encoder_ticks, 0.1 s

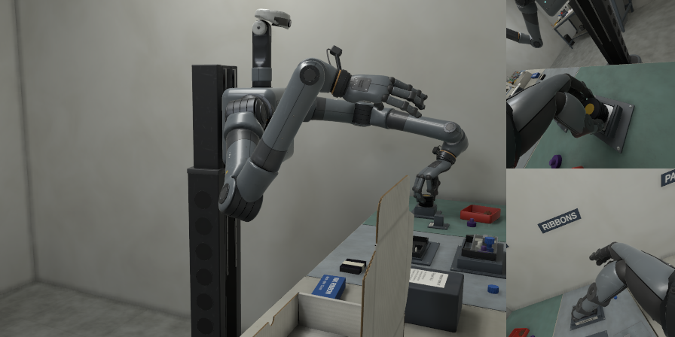R joints 9 44 44 126 -114 82 -119, 489 -317 1186, 56 65 -51, 80 -58 14, 96, tips 17 -13 122, 29 106 123, 6 107 125, -18 107 121. L joints 69 54 -70 66 122 -95 -113, 572 256 842, 1 -1 -100, 73 68 0, 40, tips 20 -18 124, 26 -76 125, 6 -74 124, -14 -43 56. Torso joints 599. Base. Camera 542 -1566 1232, -31 94 -17, 95 32 0
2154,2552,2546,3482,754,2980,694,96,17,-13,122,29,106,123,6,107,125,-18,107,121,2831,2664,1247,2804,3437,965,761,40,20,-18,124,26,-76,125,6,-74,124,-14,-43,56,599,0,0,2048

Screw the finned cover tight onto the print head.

2154,2552,2545,3482,754,2980,695,96,17,-13,122,29,106,124,6,107,125,-18,107,121,2830,2665,1248,2804,3436,965,761,42,20,-17,124,26,-77,125,6,-75,124,-13,-43,56,599,0,0,2048
